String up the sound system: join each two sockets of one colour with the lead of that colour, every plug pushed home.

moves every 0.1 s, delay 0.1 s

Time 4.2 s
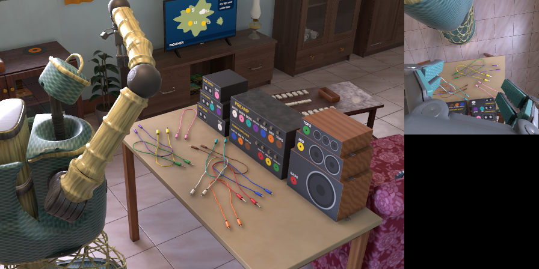C531 R418712753500600500484500599112e453683642

hold
R500498500
R500495500e500495500
R500490500e500490500
R499485500e500485500
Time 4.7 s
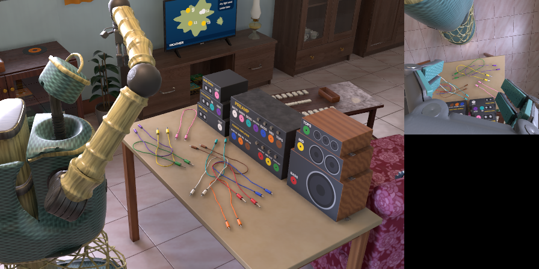C531 R418710753500600500484500599112e453682642

R499481500e500482500
R500477500e499479500
R500475500e499479500
R500477500e499479500
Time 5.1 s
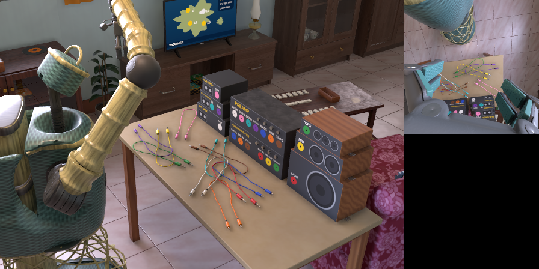C531 R418701753500600501484500599112e453674642

R500479500e500479500
R500480500e500479500
R500480500e500480500
R500481500e500480500
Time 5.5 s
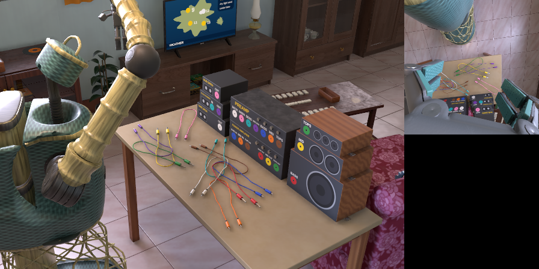C531 R418692753500600500484500599112e453665642

R500480500e500480500
R500480500e500480500
R499479500e500480500
R499480500e500480500
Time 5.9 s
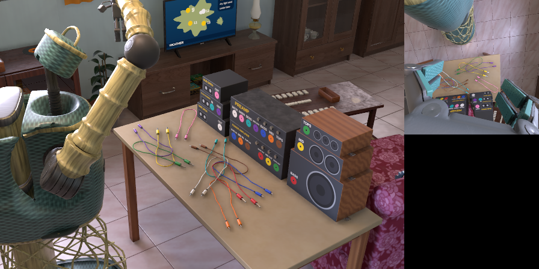C531 R418683753500600500484500599112e453656642

R500481500e501480500
R500481500e501480500
R500479500e500479500
R500479500e500479500
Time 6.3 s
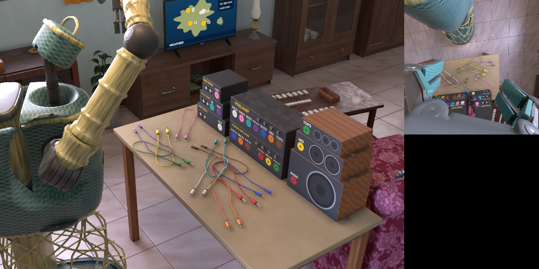C531 R418674753500600500484500599112e453648642

R500479500e500479500
R500479500e500479500
R500479500e500479500
R499479500e500479500
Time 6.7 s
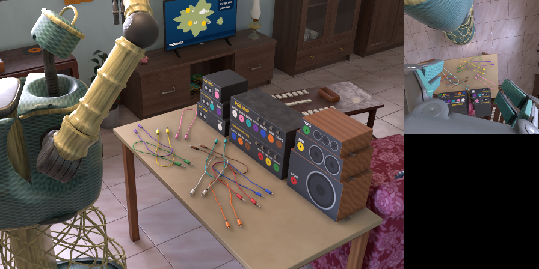C531 R418665753500600500484500599112e453638642

R500479500e500479500
R500480500e500479500
R500482500e501480500
R500485500e502481499
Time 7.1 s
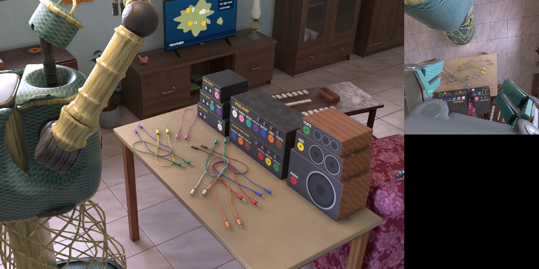C531 R418656753500600500484500599112e453629642

R500489500e501485499
R500494500e500492500
hold
hold
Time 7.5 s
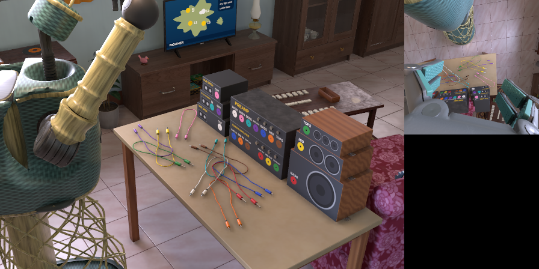C531 R418652753500600500484500599112e453623642

hold
hold
B501500504
B504500515
B509500530
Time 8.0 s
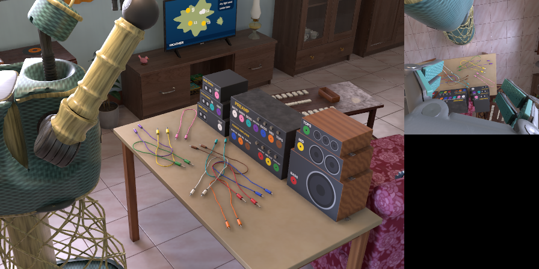C531 R417652754500600500483500599112e453623643

R500500502 B513501544
B517501556
B519501564
B520501568
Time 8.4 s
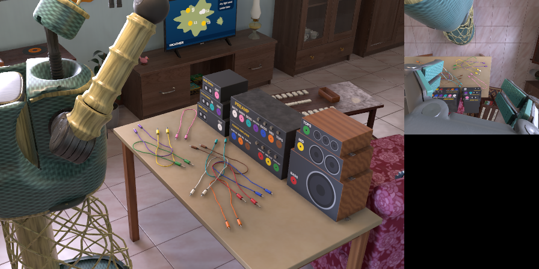C531 R409652763500600501469500595112e460623656

B520501569
R499500501 B519501566
B518501559
B515501548
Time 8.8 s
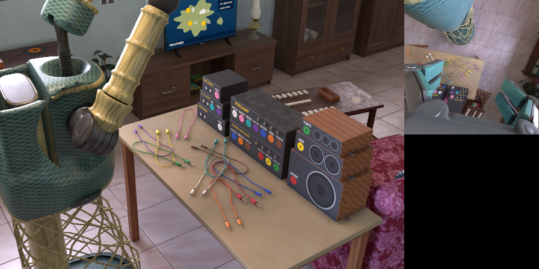C531 R396652775500600500450500587112e468623680

R501499499 B510501534
B505500518
hold
R500499498
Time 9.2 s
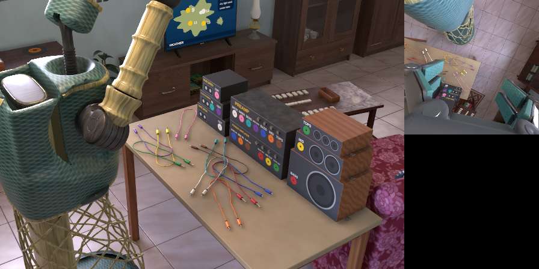C531 R390652779500600500443500582112e470623693

hold
hold
hold
hold
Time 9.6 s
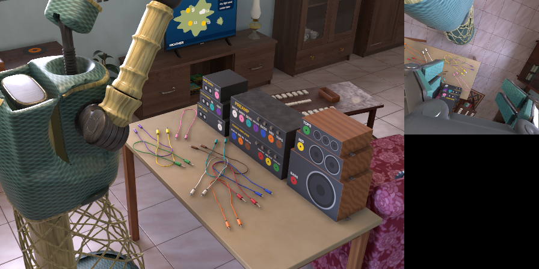C531 R391652778500600501443500582112e470623693

hold
hold
hold
R509508494500500500460
R519518487500501500460
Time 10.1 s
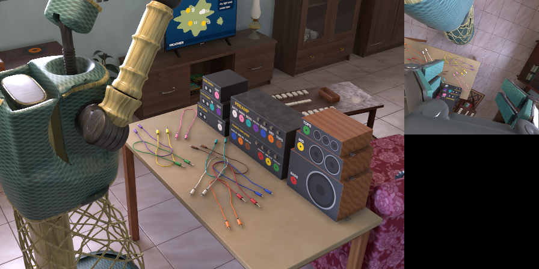C531 R390652778500600501443500582112e470623693

R531528481500504500460
R539535477500507500460
R540538475500509500460
R540539474500509500472
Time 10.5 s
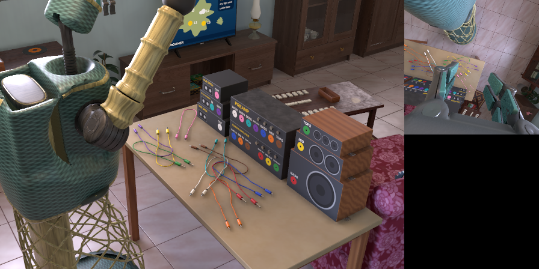C531 R403663771500600501448499585058e484626685

R540540474499510500500e535512466
R541540474499511500500e532512465
R540539475499511500500e531514465
R540539475500511500500e529515465
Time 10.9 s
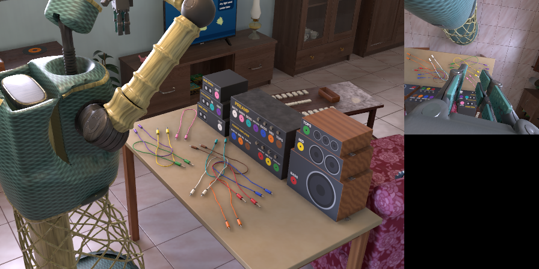C531 R421681760500600501462499592030e500632670

R540540475500512500500
R540540474499512500500
R540540475499513500500
R540540475500513499500
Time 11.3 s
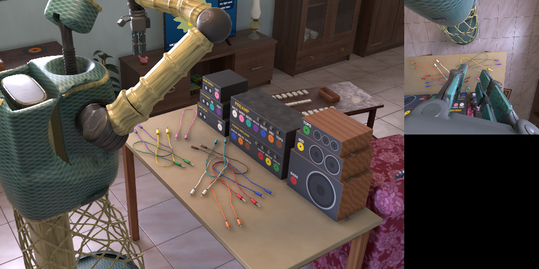C531 R438699749500600501478499598030e513639655

R540539475500513499500
R540540475500514500500
R540540475499514500500
R540540475499514499500
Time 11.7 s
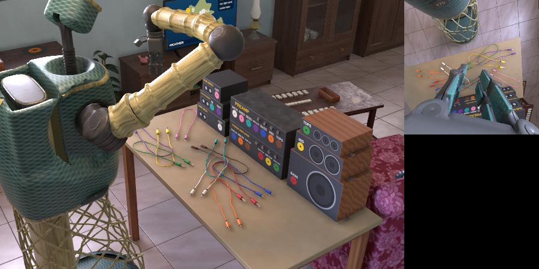C531 R456717738500600501499499600030e522649638

R540540475500514499500
R539541475500514499500
R539541475500514499500
R540541475500514499500
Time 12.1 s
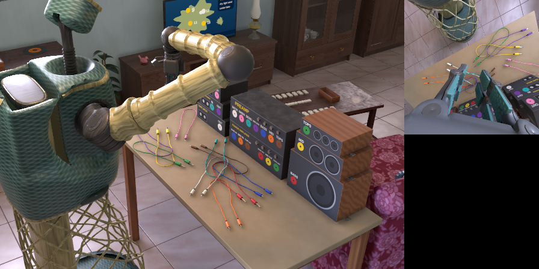C531 R474735727500600500520500598030e529659622

R540540475500514500500
R540540475499514500500
R540541475499514499500
R539542476500514499500e504532467
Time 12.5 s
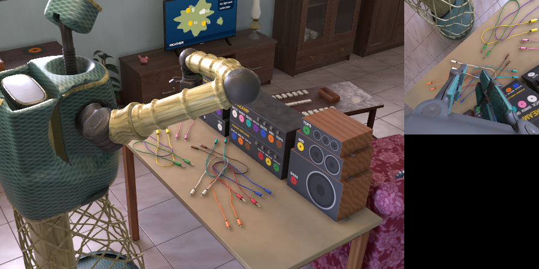C531 R492754716499600500541500591030e533672606

R539541476500513499500e503533468
R540541476500513499500e501531470
R540542476500513499500e499529472
R540542476500513499500e498528473
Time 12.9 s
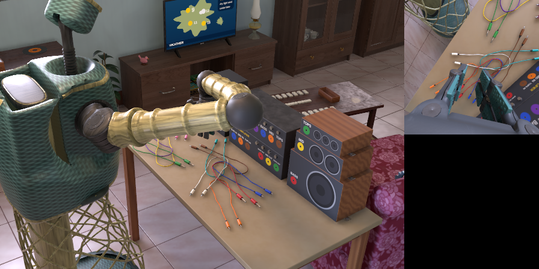C531 R509772706499600500558500581030e534686592

R539542477500512499500e498528476
R539542477500511499500
R540543477500511499500
R539543477500510499500
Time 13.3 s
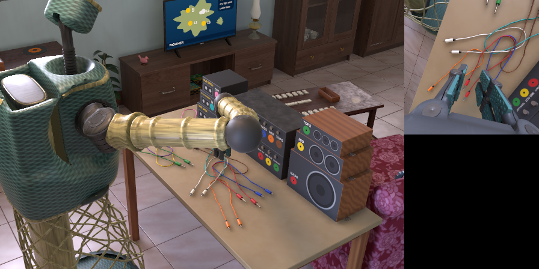C531 R526791695499600501572501569030e534698581

R538544477499510499500
R537544478499509499500
R533542481500507499500
R527538484500506498500
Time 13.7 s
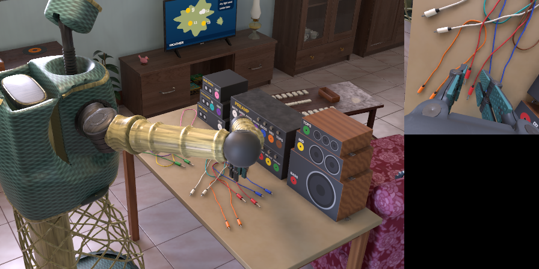C531 R542811685499600500582501557030e533707575

R519529490e502513500
R511519495500501499500
R505510499
R502504500
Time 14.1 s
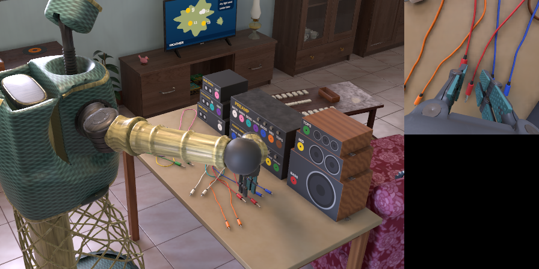C531 R551824680499600500585501553030e533713574

R501501501
hold
hold
hold
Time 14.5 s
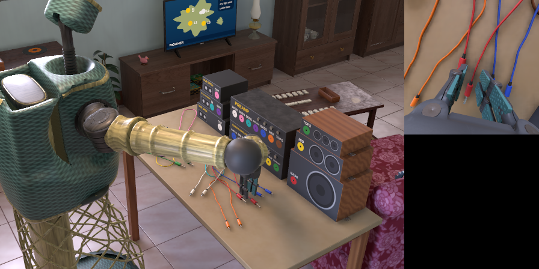C531 R552826680500600500585500553030e533713575

hold
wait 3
R501505502500500500485
R502510504
R501513503
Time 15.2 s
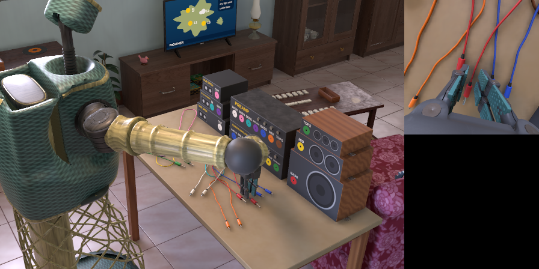C531 R552827680500600500585500553016e534713576

R500512501
R500508500
R500504500
R499504500
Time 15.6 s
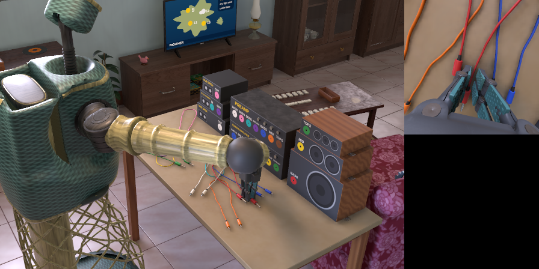C531 R552831681500600500585500553014e535714578

hold
hold
R499504500500500500493
R499504500500500500493
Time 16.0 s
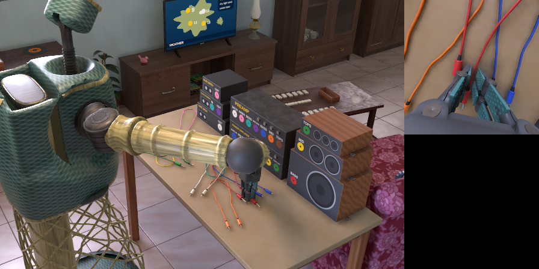C531 R552831681500600501585500553014e535714578

R500504500499500500493
R500503501
hold
hold
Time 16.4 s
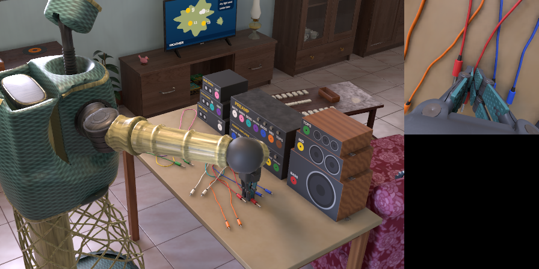C531 R552831681500600500585500553007e535714578

hold
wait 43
R499496501500498500500
R498484501500493500500
R495469505500485500500
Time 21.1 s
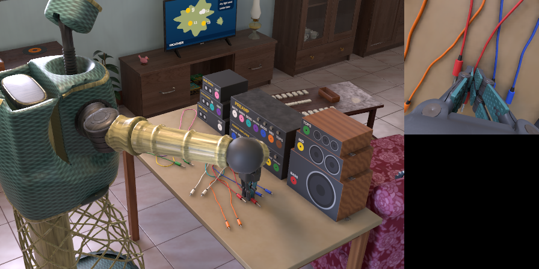C531 R552830681500600500584500555007e535714578

R490458511500477500500
R487458518500471500500e499486503
R484466525500468501500
R485477531499467501500
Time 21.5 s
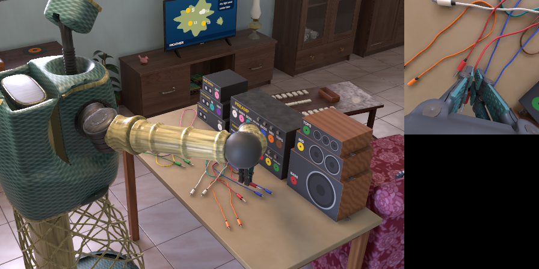C531 R547813686500600501558499581007e534708577

R488484537499467500500
R491492540500468501500
R494498540500468501500
R499503540500468501500e514499542
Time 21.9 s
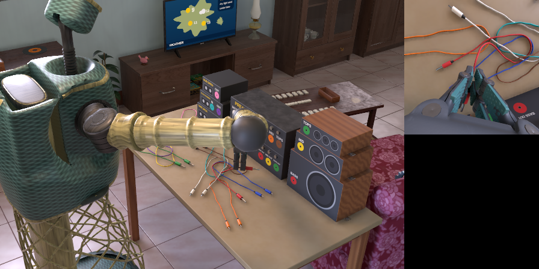C531 R543807702499600500512500599007e538702590

R504508542501468500500e513504543
R507514541501468500500e512508543
R510521538501470500500e510509542
R511524531501476500500e508512536
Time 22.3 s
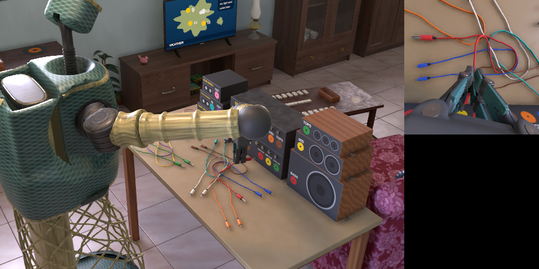C531 R544812720499600499464500593007e544703610

R510526520500483500500e506514525
R510519512501491500500
R511509508501497499500
R508501505
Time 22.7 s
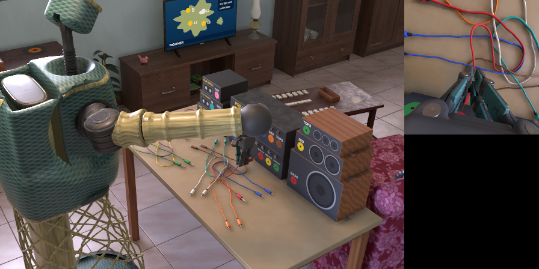C531 R549821728498600499445500583007e547708622

R504499503
hold
hold
hold
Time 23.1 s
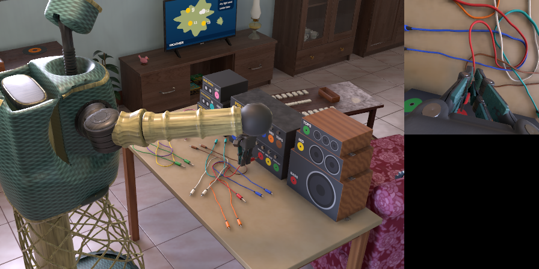C531 R551821730499600500445500583007e547708624

hold
R502498501
R504497501
R505498502
R505500503
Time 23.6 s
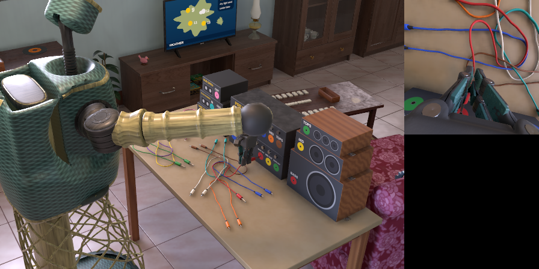C531 R552821730499600500445500583007e547708624

R505500504
R505499504
R503499503
hold
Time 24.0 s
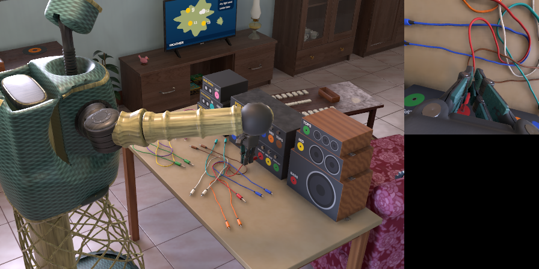C531 R554821731499600500445500583007e547709625

hold
R504500503
R508500506
R509500507
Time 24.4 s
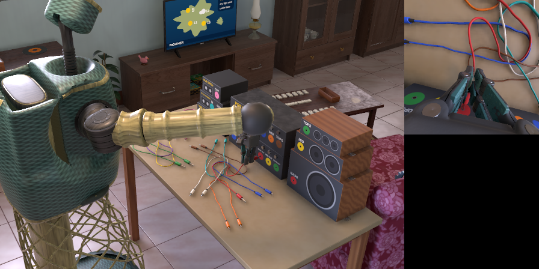C531 R555821732499600500445500583007e547709626

R511499508
R512499508
R513499508
R511500506
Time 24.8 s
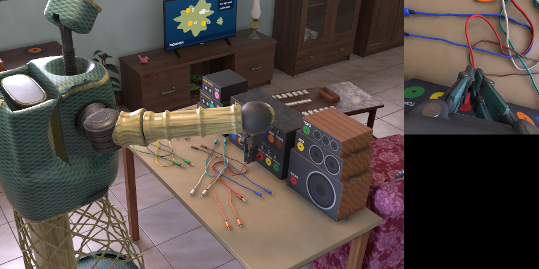C531 R558821734498600499445500583007e547709629

hold
hold
R502499501
R499499499501500499523
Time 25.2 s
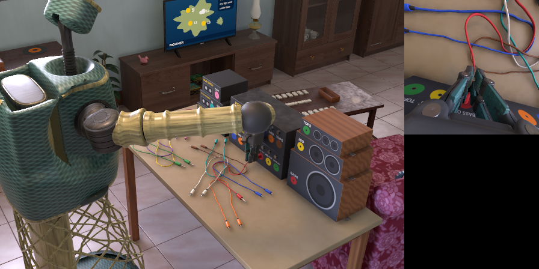C531 R559821735498600499445500583007e547710630

hold
R499500499
hold
R498499499500501499500
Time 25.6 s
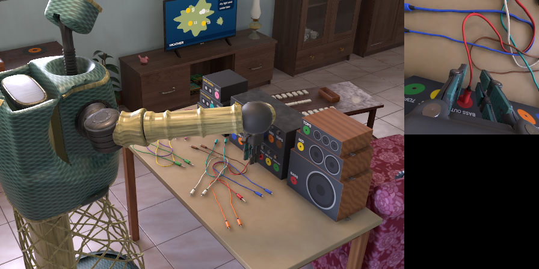C531 R559821735499600500445500583030e547709629

R493491497500507499500
R487482494500515500500
R481477494500524500500
R479476495500531500500
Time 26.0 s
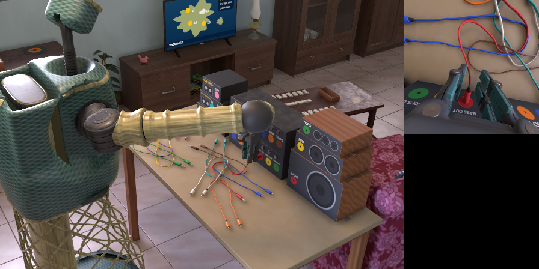C531 R556817733499600500454500589030e547707627

R478479498500535500500e497487493
R478482500500536500500
R478485502499535500500
R478487504499535501500
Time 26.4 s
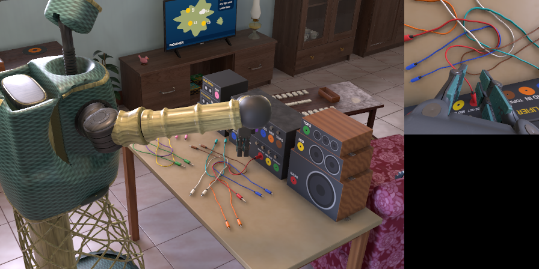C531 R547808732500600501503499600030e545700623

R478488506500535501500
R479490507500535500500
R480492508500535500500
R481494510500536500500
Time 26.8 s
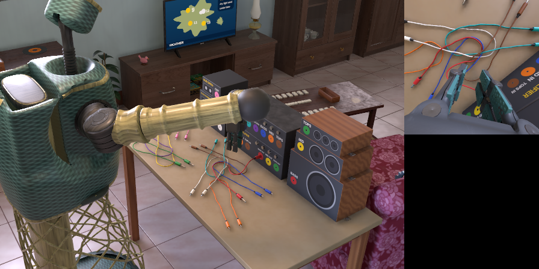C531 R537803734500600501553500585030e544694626

R481495512500536500500e499493514
R482495513500535500500
R483497513500535500500
R484498514500535500500
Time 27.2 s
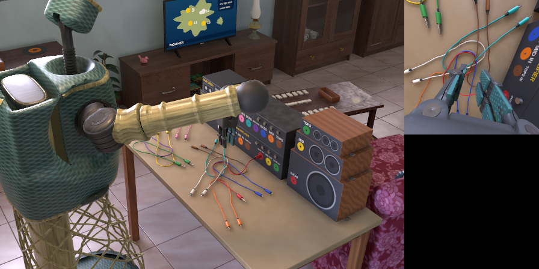C531 R529800739500600501589500545030e543690632

R484499515500535500500
R484500515500535500500
R486501516500535500500
R487501516500536500500
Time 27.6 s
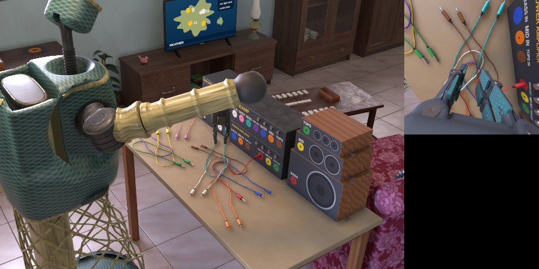C531 R522800745500600501600500494030e542686641

R487502517500536500500
R488503518500535500500e496497523
R489504518500535500500
R489505518500535500500
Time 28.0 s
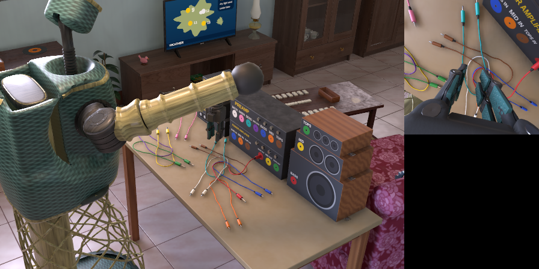C531 R517801752500600500582500443030e540684651

R489506519500535500500
R490507520500535499500
R492509520500535499500
R492510520501535500500
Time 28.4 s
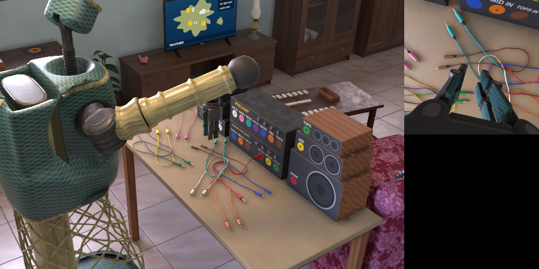C531 R512804761500600500542499409030e537682663

R493512520501535500500
R493515520500535500500
R494518519500536500500
R495521518500535500500e493508527
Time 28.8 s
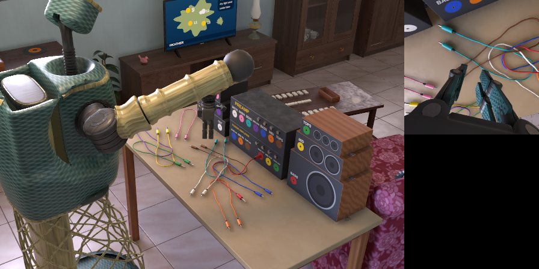C531 R509809769500600500490500400030e533682676

R497523514500532499500e495510523
R498524510501528499500e495510521
R499521507501520500500e496508516
R499517503500512500500e497507511
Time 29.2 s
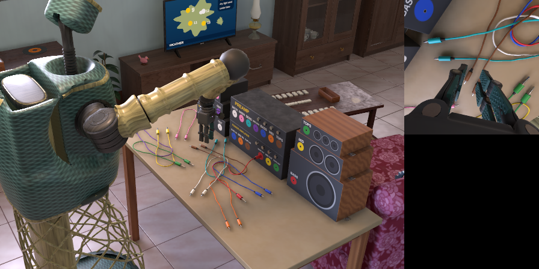C531 R508819776500600500444500417030e531686686

R500510501500506500500
R500505500
hold
hold
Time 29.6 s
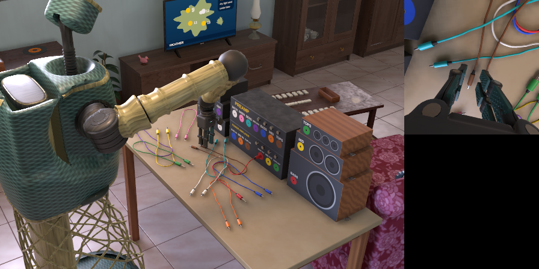C531 R508825777500600500435499424030e530688690

hold
R499506499500500500486
R498511499
R498509500
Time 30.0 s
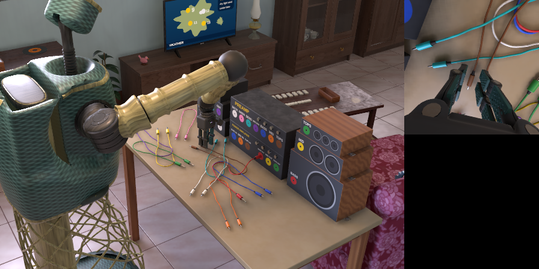C531 R507827776500600500435499424022e530689690

R499505500
R499505500
R499507500
R500507500
